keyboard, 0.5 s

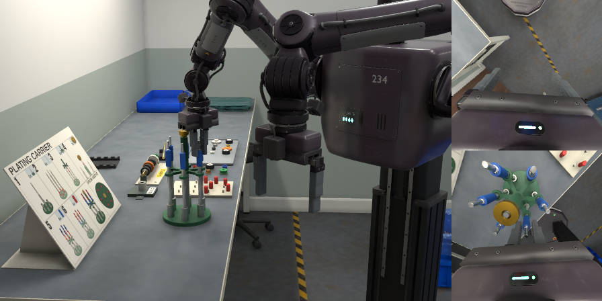R -82 441 1502, 0 100 0, 78 0 62, 22. L 102 344 888, 0 100 0, 70 0 -72, 110. Base. Camera 659, 0 28 96, 100 1 0

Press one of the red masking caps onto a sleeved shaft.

R> r15 w1 z4
